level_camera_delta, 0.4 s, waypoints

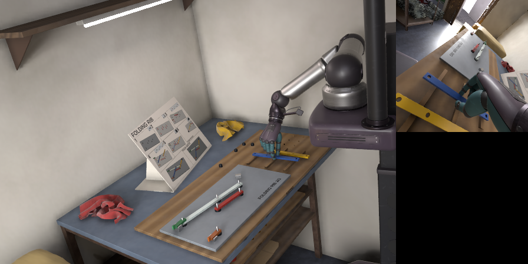R 171 857 1664, 0 100 0, -63 0 -78, 4, tips 15 33 124, 15 60 125, 7 43 69, -10 41 61, -21 40 55. Base. Camera 1661, -7 38 92, 98 18 0

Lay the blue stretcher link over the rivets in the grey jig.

R457452441501517500496t501504499i500497499m500500500r500500500l500500500 B500500500
